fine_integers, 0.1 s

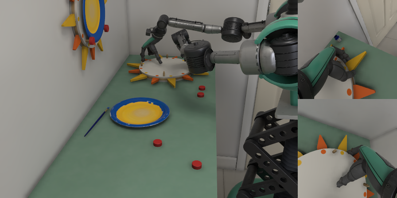R 727 -216 35, -19 3 -98, 97 -16 -19, 96, tips 15 -12 123, 23 99 126, 6 100 127, -10 40 66, -22 39 60. L 498 -220 22, -3 0 -100, 8 100 0, 34, tips 22 -21 125, 23 -71 126, 6 -70 125, -10 -43 56, -22 -42 51. Base. Camera 18 1131 603, 42 -78 -46, -89 -46 -3
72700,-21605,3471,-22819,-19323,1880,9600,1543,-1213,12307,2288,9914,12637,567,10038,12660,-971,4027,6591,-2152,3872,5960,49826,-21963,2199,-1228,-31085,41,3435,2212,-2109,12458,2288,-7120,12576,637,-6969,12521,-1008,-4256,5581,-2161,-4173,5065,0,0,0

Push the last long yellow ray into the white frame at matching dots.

72803,-21651,3461,-22830,-19284,1904,8976,1547,-1225,12352,2090,8815,12885,570,9843,12601,-975,4026,6596,-2105,3882,5901,49612,-21979,2654,-1150,-31111,8,3740,2109,-1860,12459,2287,-7419,12577,640,-7268,12520,-1023,-4280,5572,-2118,-4176,5058,-5,0,-3
